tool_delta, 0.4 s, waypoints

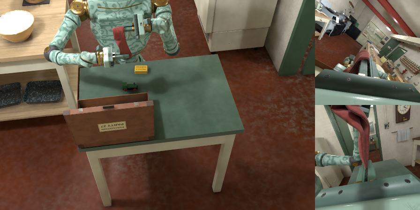R -184 1226 1363, 99 0 13, 13 0 -99, 4. L -206 1056 1368, -99 1 -12, -11 -45 89, 4. Base. Camera 1542, -1 77 64, 100 2 0

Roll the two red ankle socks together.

R505500499500500500496 L500501500500500532496 B500500500
